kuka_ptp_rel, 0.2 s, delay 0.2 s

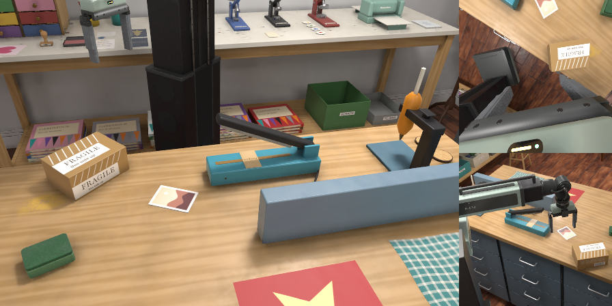R joints 91 66 0 -90 -91, 44 -586 1190, 0 0 -100, 0 -100 0, 110. Torso joints 946. Camera 836 -1251 1550, -43 70 -58, 84 54 2

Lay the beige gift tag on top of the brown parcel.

PTP_REL {A1 -1.08, A2 -2.2, A3 0.13, A4 0.47, A5 2.56}
GRIP(70.0)
